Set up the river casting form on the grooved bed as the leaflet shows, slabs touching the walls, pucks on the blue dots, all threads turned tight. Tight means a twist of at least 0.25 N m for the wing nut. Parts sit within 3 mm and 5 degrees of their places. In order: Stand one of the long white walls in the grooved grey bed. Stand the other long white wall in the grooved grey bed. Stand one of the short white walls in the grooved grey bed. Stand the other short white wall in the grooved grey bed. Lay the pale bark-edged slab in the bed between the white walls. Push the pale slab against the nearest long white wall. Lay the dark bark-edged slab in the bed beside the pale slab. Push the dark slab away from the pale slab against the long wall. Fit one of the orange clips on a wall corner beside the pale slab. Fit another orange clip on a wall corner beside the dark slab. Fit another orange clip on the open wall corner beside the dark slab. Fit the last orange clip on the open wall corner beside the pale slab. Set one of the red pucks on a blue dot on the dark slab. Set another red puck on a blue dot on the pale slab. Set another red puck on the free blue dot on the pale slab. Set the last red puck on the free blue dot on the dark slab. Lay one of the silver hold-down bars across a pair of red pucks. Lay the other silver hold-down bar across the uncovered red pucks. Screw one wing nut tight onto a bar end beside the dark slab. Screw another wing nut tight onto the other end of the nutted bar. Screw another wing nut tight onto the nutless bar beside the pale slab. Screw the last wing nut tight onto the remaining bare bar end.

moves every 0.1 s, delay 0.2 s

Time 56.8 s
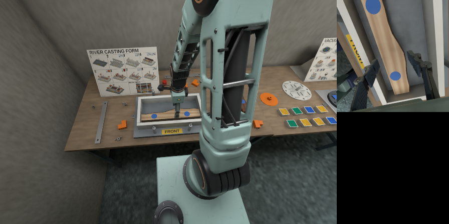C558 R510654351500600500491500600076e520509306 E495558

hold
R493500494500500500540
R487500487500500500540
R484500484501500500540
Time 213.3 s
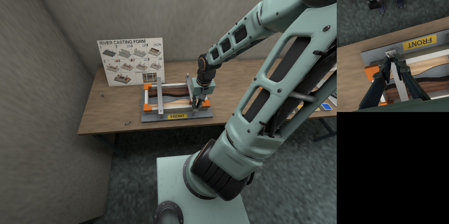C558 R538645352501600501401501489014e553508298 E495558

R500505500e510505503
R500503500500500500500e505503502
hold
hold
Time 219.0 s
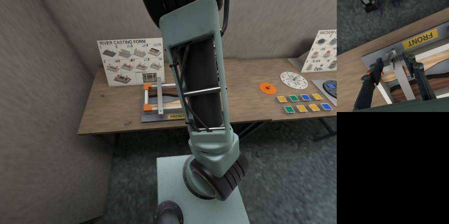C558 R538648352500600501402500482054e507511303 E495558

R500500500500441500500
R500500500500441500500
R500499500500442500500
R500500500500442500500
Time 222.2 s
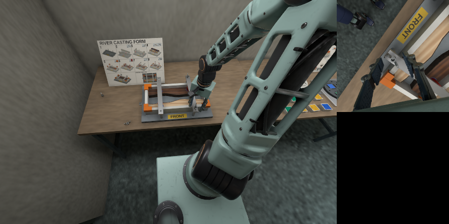C558 R538647352500600501415500552054e548507299 E495558

R500500500500500499466
hold
hold
hold
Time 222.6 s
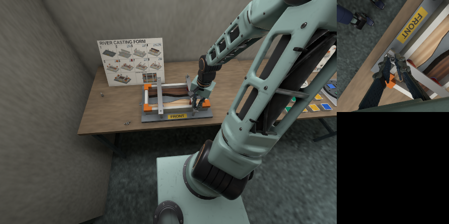C558 R538647352501600501415500553015e548507299 E495558

R500500500500502500500
R500500500500514500500
R500500499500528500500
R500500499500542500500
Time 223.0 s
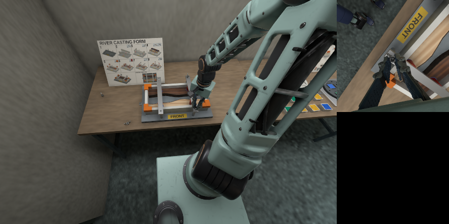C558 R538647352501600501416500554014e548507299 E495558

R500500500500551500500
R500500500500554500500
R500500500500555500500
R500500500500555500500
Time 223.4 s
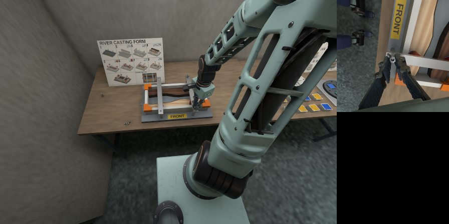C558 R538647352501600501469500595014e542506300 E495558

R500500500500556500500
R500500500500556500500
R500500500501556500500
R500500500501557500500
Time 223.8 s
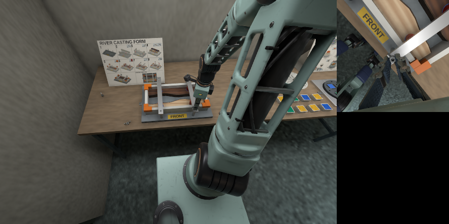C558 R538647352501600500549500587014e537506301 E495558

R500500501500556500500
R500500501500556500500
R500500501500556500500
R500500501500556500500
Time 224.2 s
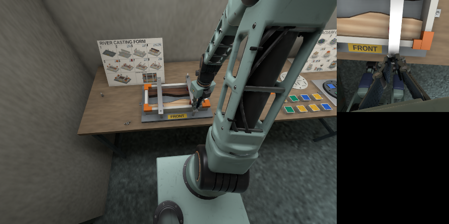C558 R538647352500600500598500522014e532506301 E495558

R500500501500556499500
R500500501500555499500
R501500501501556500500
R501500500501557499500
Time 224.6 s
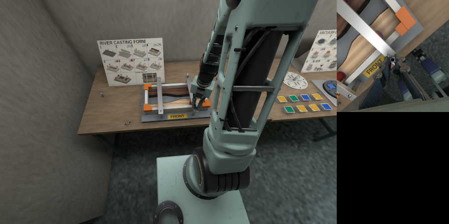C558 R538647352500600500582500442014e526506302 E495558

R501500500500557499500
R501500500500555500500
R501500500500555500500
R501500500500555499500
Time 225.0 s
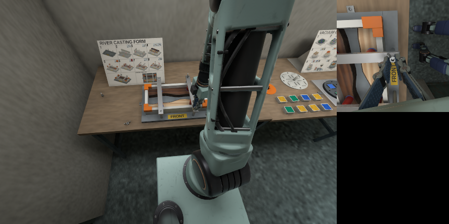C558 R538647352500600500521500402014e522507302 E495558

R501500500500556499500
R501500500500555499500
R501500500500556499500e477507503
R501500499500556499500
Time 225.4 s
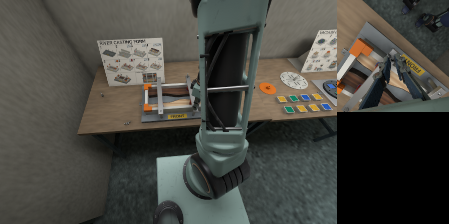C558 R538647352499600500442500419014e515508302 E495558

R500500499500556499500
R500500499500556500500
R500500499500555500500
R500500499499545499500e473513504
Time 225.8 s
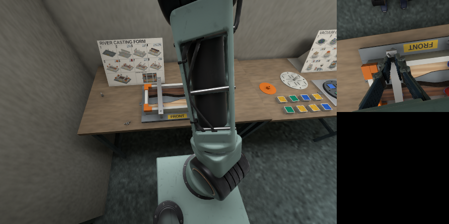C558 R538647352499600501400499500014e504512304 E495558

R500500499499536500500e468518505
R500500500500520500500
hold
hold
